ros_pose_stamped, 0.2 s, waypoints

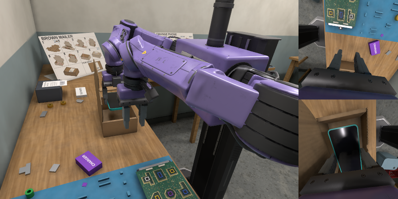R 410 -103 104, 0 0 -100, -100 -4 0, 71. L 386 128 141, 0 0 -100, 100 3 0, 39. Base. Camera 503 572 455, -31 -84 -45, -95 31 6
right_pose: {position: {x: 0.4095, y: -0.1030, z: 0.1040}, orientation: {x: 0.720, y: -0.694, z: 0.000, w: 0.000}}
right_gripper: {position: 0.0706}
left_pose: {position: {x: 0.3859, y: 0.1278, z: 0.1412}, orientation: {x: 0.695, y: 0.719, z: 0.000, w: 0.002}}
left_gripper: {position: 0.0389}
base: {forward: 0.0000, left: 0.0000, turn_left: 0.000}

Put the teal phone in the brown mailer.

right_pose: {position: {x: 0.4100, y: -0.1039, z: 0.0879}, orientation: {x: 0.720, y: -0.694, z: 0.000, w: 0.000}}
right_gripper: {position: 0.0657}
left_pose: {position: {x: 0.3858, y: 0.1276, z: 0.1412}, orientation: {x: 0.695, y: 0.719, z: 0.000, w: 0.001}}
